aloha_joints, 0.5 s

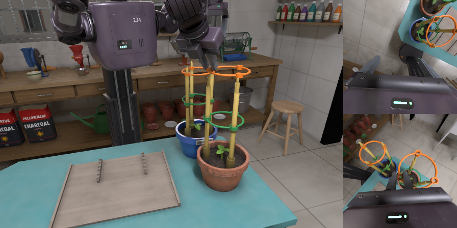R joints 112 9 -110 52 -65 63 -142, 586 38 1187, -22 60 -77, 94 34 0, 17. L joints 2 139 28 125 -75 54 145, 354 269 1239, 0 0 -100, 0 -100 0, 110. Torso joints 788. Base. Camera 1044 -395 1324, -76 49 -42, 56 83 -4
[0.028, 2.424, 0.490, 2.175, -1.304, 0.941, 2.527, 1.00, 1.954, 0.154, -1.920, 0.900, -1.132, 1.096, -2.472, 0.16, 0.788, 0.000, 0.000, 0.000]

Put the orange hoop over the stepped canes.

[0.028, 2.423, 0.489, 2.176, -1.304, 0.941, 2.526, 1.00, 1.945, 0.160, -1.916, 0.902, -1.126, 1.095, -2.473, 0.07, 0.788, 0.000, 0.000, 0.000]
